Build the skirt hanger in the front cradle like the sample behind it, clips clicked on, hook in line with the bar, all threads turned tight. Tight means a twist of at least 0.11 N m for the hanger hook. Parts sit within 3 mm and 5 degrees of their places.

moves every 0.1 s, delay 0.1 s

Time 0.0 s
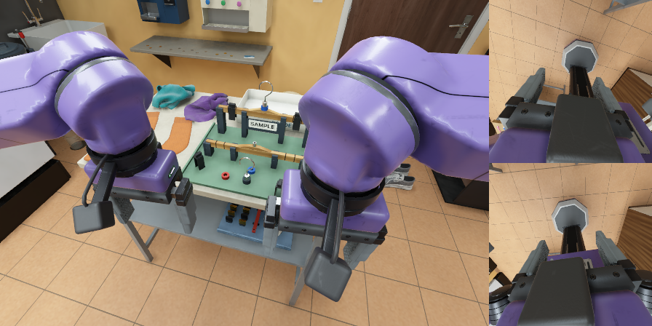C544 R518578289500600500599500483094e592517250 L463581303500600500599500483094e383539279

hold
B503500500
B512500500
B525500500
B537500500
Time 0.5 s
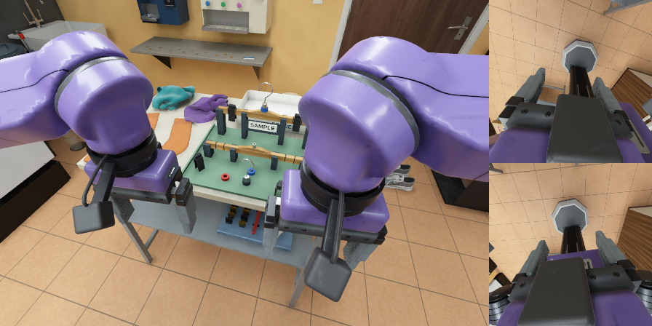C544 R518578289500600501599500483094e593517252 L463581304500600501599500483094e384539281

B547500500
B556500500
B563500500
B566500500
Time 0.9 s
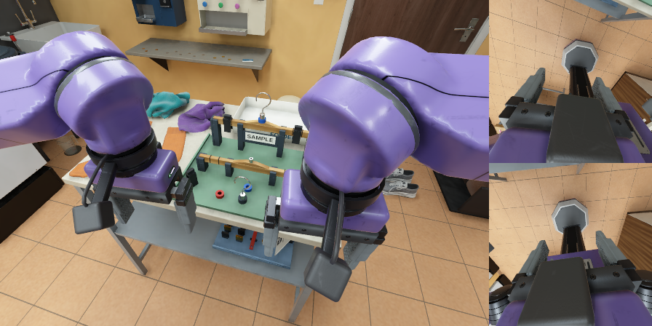C544 R518578289500600500599500483094e592517250 L463581303500600500599500483094e383539279

B567500500
B567500500
B564500500
B558500500
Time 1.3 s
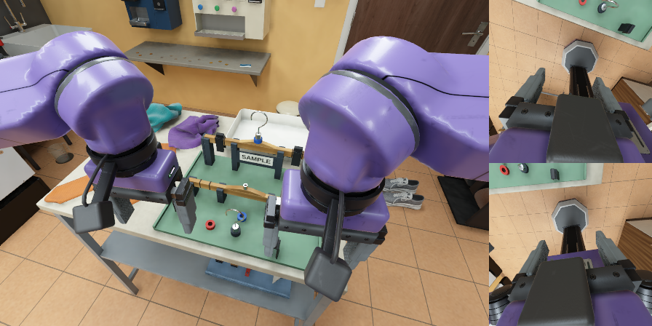C544 R518578289500600500599500483094e592517249 L463581303500600500599500483094e383539279

B550500500
B540500500
B529500500
B516500500
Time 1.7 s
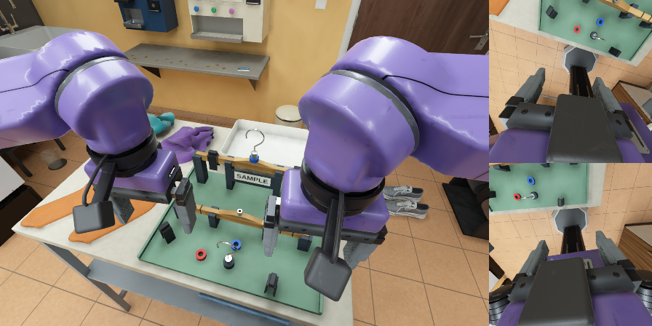C544 R518578288500600500599500483094e592517249 L463581303500600500599500483094e383539278

hold
hold
hold
hold
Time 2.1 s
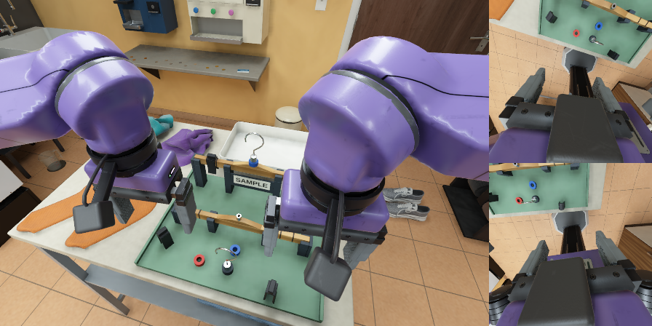C544 R518578289500600500599500483094e592517251 L463581303500600500599500483094e384539280

hold
hold
hold
hold
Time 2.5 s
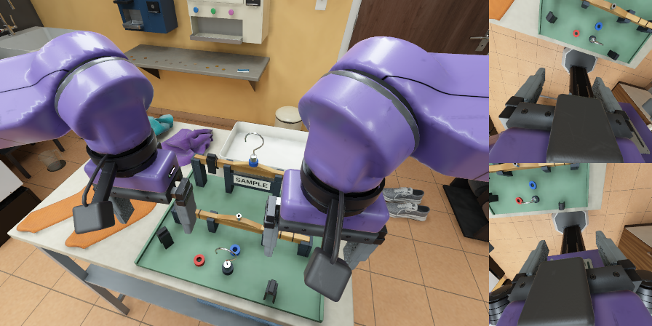C544 R518578289500600500599500483094e592517249 L463581303500600500599500483094e383539279

R498513502500502500490e503507513
R497528506500503500476e502511521
R495545510500505500500
R494553512500506500462
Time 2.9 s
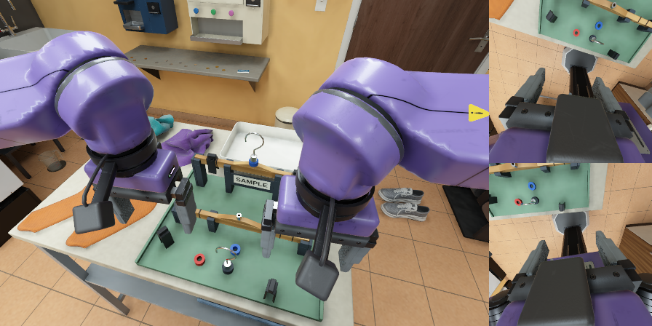C544 R517585290500600500598500480092e592520255 L463581303500600500599500483094e383539279

R493558512500507500500
R492559511500507500480
R492560512500508500500
R493560512500507500488e482512529
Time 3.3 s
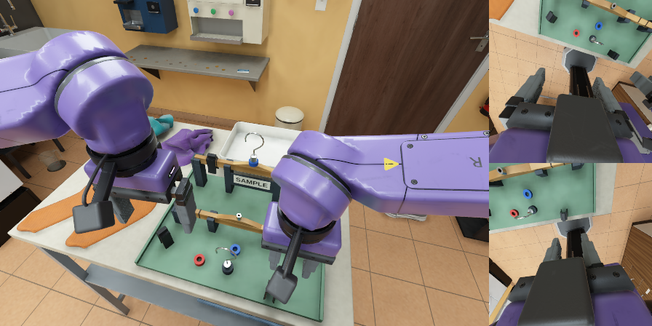C544 R514604295501600500596499472041e589524265 L463581303500600500599500483094e383539279

R493558512500507501500
R494555511501506501497
R495547508501505501500
R497536505501503500500
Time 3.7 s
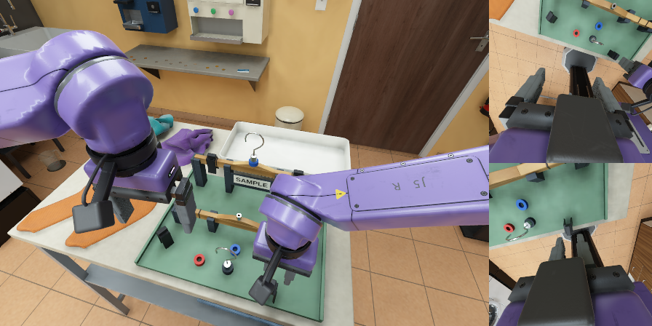C544 R512623298500600500594500465026e583528274 L463581303500600500599500483094e384539279

R499522503
R499510501500501500500
hold
R500501500
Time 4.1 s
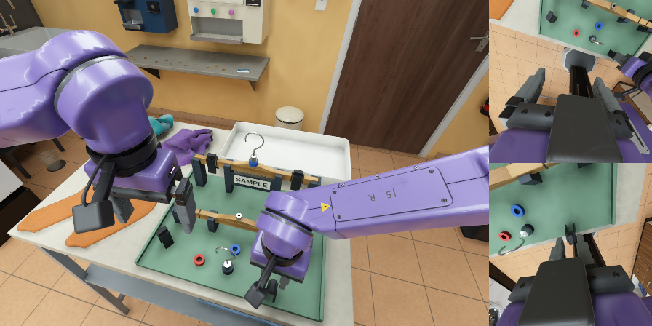C544 R512629299500600500593500464026e581530277 L463581303500600500599500483094e384539279

hold
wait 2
R501508501501499500500
R501515503501498500500
R501519503
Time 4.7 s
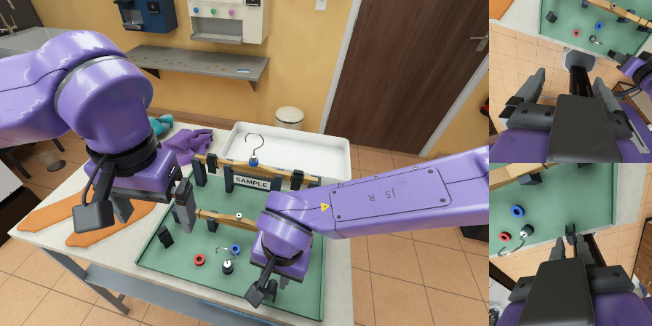C544 R512630299500600500593500464026e580531278 L463581303500600500599500483094e383539279

R500517502
R500511501
hold
hold
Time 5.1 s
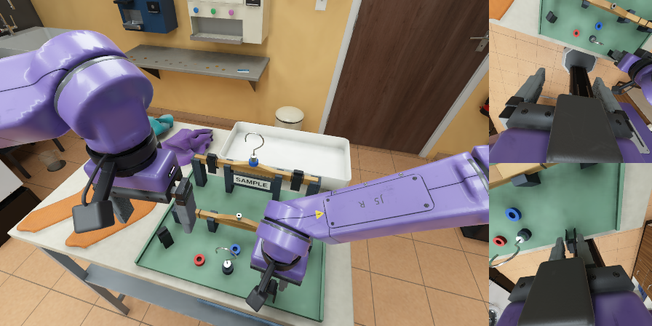C544 R512635300500600501594500465026e579533280 L463581303500600500599500483094e383539279

R500500499500500500474
hold
hold
hold
